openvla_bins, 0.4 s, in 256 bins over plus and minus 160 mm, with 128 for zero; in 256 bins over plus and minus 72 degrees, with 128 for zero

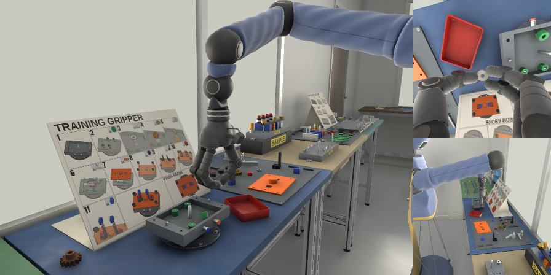R 31 129 768, 1 98 19, -79 12 -60, 12, tips 0 -19 158, 15 16 160, -15 16 160. Base. Camera 342, -1 -98 -19

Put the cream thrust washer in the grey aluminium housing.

91 136 66 128 111 125 0 128 128 128 128 128 128 128 128 128 128 128 128
